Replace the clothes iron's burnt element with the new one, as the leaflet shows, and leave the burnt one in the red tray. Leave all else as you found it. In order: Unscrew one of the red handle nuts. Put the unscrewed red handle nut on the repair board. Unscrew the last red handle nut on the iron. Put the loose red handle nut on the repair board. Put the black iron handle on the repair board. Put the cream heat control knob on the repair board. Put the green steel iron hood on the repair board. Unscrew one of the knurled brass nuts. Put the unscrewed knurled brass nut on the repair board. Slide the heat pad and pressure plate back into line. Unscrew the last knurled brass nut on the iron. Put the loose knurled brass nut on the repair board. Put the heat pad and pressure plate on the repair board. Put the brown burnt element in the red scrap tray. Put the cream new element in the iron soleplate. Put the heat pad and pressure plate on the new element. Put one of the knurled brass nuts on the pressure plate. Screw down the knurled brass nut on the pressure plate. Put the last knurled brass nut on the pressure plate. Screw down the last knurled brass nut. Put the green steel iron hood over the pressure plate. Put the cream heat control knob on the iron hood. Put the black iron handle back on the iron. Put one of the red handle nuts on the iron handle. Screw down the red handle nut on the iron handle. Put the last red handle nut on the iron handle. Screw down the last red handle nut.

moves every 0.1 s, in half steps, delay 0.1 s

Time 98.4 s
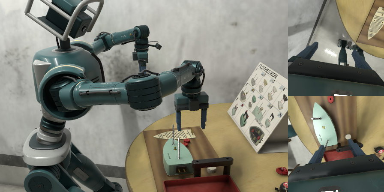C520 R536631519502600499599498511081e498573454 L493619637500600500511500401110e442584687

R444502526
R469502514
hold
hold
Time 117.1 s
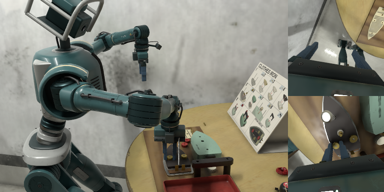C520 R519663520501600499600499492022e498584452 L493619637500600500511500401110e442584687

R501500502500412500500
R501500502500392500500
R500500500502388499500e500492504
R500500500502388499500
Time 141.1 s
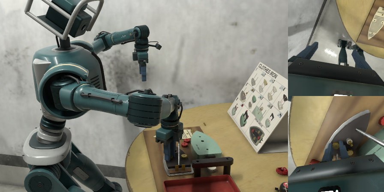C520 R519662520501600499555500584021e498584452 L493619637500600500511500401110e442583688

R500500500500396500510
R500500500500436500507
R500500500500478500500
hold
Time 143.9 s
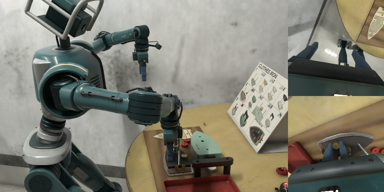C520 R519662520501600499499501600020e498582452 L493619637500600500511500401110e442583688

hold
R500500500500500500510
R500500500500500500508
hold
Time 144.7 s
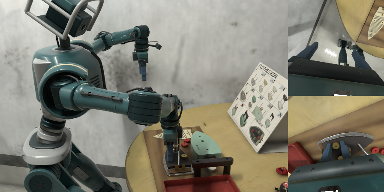C520 R519662520501600499505501600028e498583452 L493619637500600500511500401110e442583688

R500500500500606500500
R500500500500610500500e499500498
R500500500500610500500
R500500500500610500500
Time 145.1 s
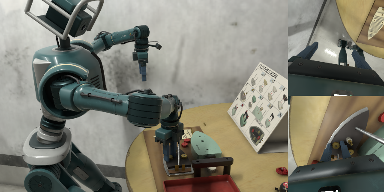C520 R519662520501600500575499567028e498584452 L493619637500600500511500401110e442583688

R500500500498612501500
R500500500498602501472e502504504
R500500500500564500500
hold
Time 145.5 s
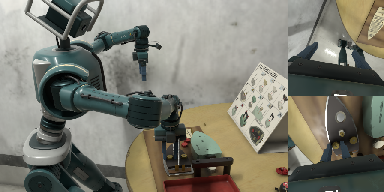C520 R519663520501600499600499496023e498585452 L493619637500600500511500401110e442583688

hold
R500498500500492500500
R500498500500454500500
R500498500500412500500e502494504
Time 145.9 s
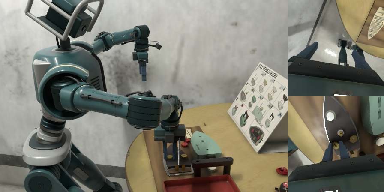C520 R519663520501600499600499499020e497585451 L493619637500600500511500401110e442584687

R500498500500394500500
R500498500500390500500
R500498500500390500500e501492502
R500498500500390500500
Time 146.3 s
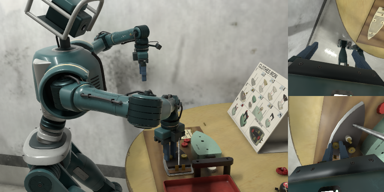C520 R519662520501600499571500570020e498585452 L493619637500600500511500401110e442583688

R500498500500388500500
R500498500501396502510e501492502
R500498500501436502508
R500500500500478500500
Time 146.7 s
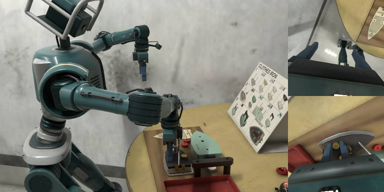C520 R520662520500600499502501600029e498583452 L493619637500600500511500401110e442583688

hold
R500500500500508500500
R500500500500546500500
R500500500500588500500
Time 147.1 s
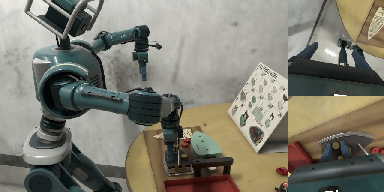C520 R519662520501600499505501600028e498583452 L493619637500600500511500401110e442583688

R500500500500608500500e498502496
R500500500500610500500
R500500500500610500500
R500500500500610500500
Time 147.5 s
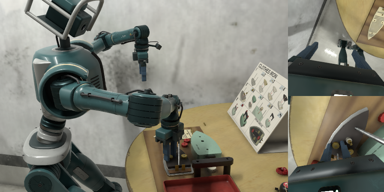C520 R520662520501600500575500567028e498584452 L493619637500600500511500401110e442583688

R500500500498610501500e502502504
R500500500498604501472
R500500500500564500500
R500500500500522500500
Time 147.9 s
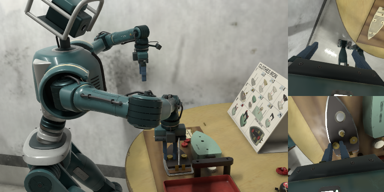C520 R519662520500600499600500496022e497585452 L493619637500600500511500401110e442583688

hold
R501500502500492500500
R500500500500454500500
R500500500500412500500e502494504
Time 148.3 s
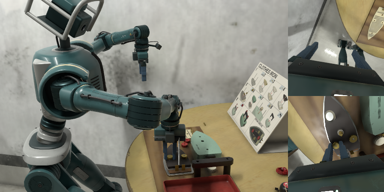C520 R519662520500600499600500498020e497585451 L493619637500600500511500401110e442583688

R500500500502392499500
R500500500502390499500e500490500
R500500500500390500500
R500500500500390500500
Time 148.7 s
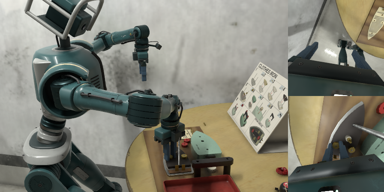C520 R519662520501600499571500570020e498584452 L493619637500600500511500401110e442583688

R500500500500390500500
R500500500500396500510e500496500
R500500500500434500508
hold
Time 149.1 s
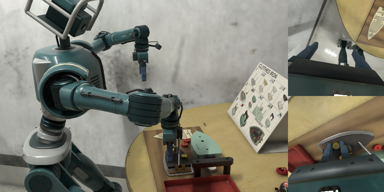C520 R520662520501600499502501600030e498583452 L493619637500600500511500401110e442583688

hold
R500500500500508500500
R500500500500546500500
R500500500500588500500e499500498
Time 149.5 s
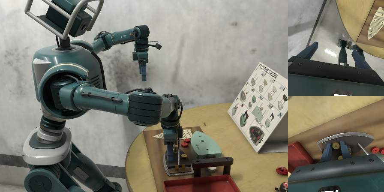C520 R519662520501600499505501600028e498583452 L493619637500600500511500401110e442583688

R500500500500608500500
R500500500500610500500
R500500500500610500500e499502498
R500500500500610500500
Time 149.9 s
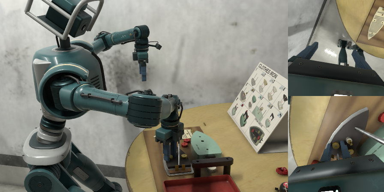C520 R519662520501600500575500566028e498584452 L493619637500600500511500401110e442583688

R500500500500610500500
R500500500500604500472
R500500500500564500500e500496500
R500500500498522501500
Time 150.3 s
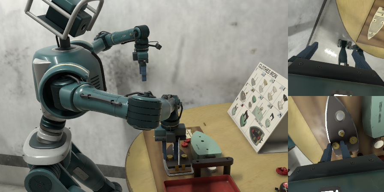C520 R519662520501600500600499496023e497585451 L493619637500600500511500401110e442583688

R500500500
R500500500500492500500
R500500500500454500500
R500500500500412500500
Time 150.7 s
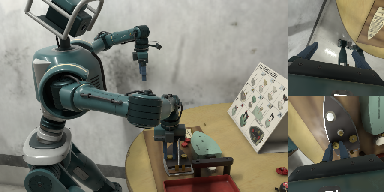C520 R519662520501600499600499498020e498584452 L493619637500600500511500401110e442583688

R500500500500392500500
R500500500500390500500e501494502
R500500500501390502500
R500500500501388502500
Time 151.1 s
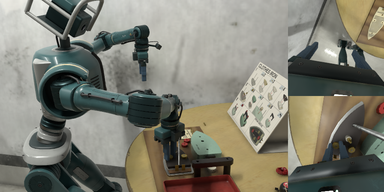C520 R519662520501600499571500570020e498584452 L493619637500600500511500401110e442583688

R500500500502390499500e499496498
R500500500502398499500
R500500500500436500500
R500500500500476500500
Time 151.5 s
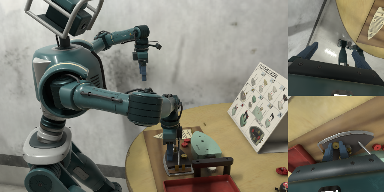C520 R519662520501600499503501600020e498583452 L493619637500600500511500401110e442582688

hold
hold
R500500500500500500510
R500500500500500500508
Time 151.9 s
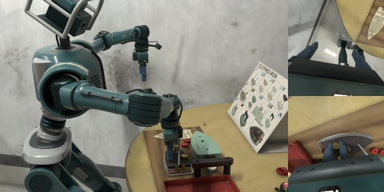C520 R519662520501600499498501600021e498583452 L493619637500600500511500401110e442583688

hold
hold
R500500500500508500500
R500500500500548500500e499498498
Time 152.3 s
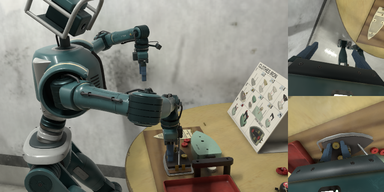C520 R519662520501600499498501600028e498583452 L493619637500600500511500401110e442583688

R500500500500588500500
R500500500500606500500e499500498
R500500500500610500500
R500500500500610500500
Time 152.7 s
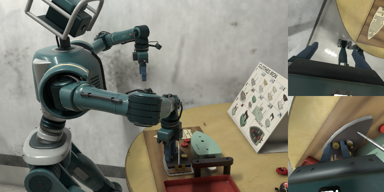C520 R519662520501600499559500581028e498583452 L493619637500600500511500401110e442583688

R500500500500610500500
R500500500500612500500e500498500
R500500500500604500472
R500500500500564500500
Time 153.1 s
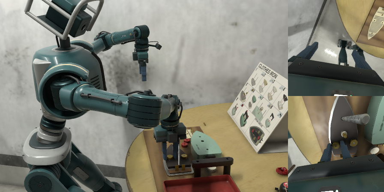C520 R520662520501600500599499510028e497584451 L493619637500600500511500401110e442583688

hold
R500500500
R500500500500492500500
R500500500500454500500
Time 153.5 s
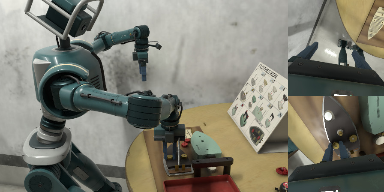C520 R519662520501600500600499493020e497585451 L493619637500600500511500401110e442583688

R500500500500412500500
R500500500500394500500e501496502
R500500500500390500500
R500500500500390500500e502492504
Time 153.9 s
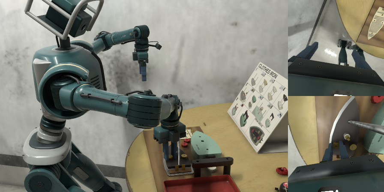C520 R519662520501600500584499554020e497584451 L493619637500600500511500401110e442583688

R500500500500390500500
R500500500500388500500
R500500500500396500510e501494502
R500500500500436500508
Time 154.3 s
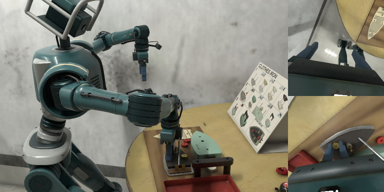C520 R519662520501600499517500599021e498583452 L493619637500600500511500401110e442583688

R500500500500478500500
R500500500
R500500500500508500500
R500500500500546500500
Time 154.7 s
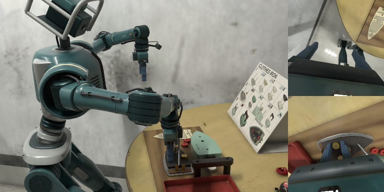C520 R519662520501600499499501600028e498583452 L493619637500600500511500401110e442583688

R500500500500588500500
R500500500500608500500e499504498
R500500500500610500500
R500500500500610500500
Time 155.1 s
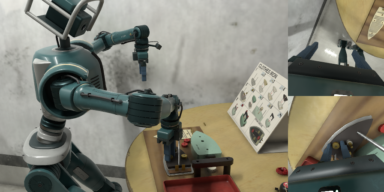C520 R519662520501600500559500580028e498584452 L493619637500600500511500401110e442583688

R500500500500610500500e500498500
R500500500500610500500
R500500500500604500472
R500500500498564501500
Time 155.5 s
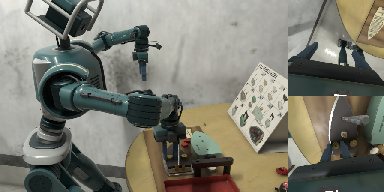C520 R519662520501600500599499511028e497584452 L493619637500600500511500401110e442583688

R500500500500522500500
hold
R500500500500492500500
R500498500500454500500
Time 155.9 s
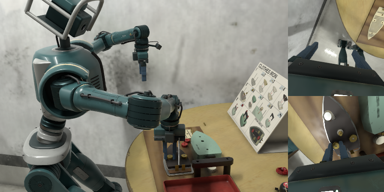C520 R519662520501600500600499492020e497585451 L493619637500600500511500401110e442583688

R500498500500412500500e501490502
R500498500500392500500
R500496500500390500500
R500496500500390500500
